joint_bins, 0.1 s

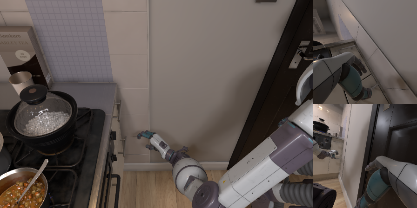R joints -40 36 -5 114 23 30 18, 150 -263 379, 43 45 -78, 88 -3 47, 119, tips 21 -14 152, 30 130 154, 6 130 154. L joints 47 41 -65 78 -76 -61 134, 727 320 339, 81 15 -57, -56 -9 -82, 55, tips 21 -20 153, 30 -96 155, 6 -96 155. Torso joints 396. Camera 133 872 1396, 49 -53 -69, -72 -69 1

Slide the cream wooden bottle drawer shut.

done
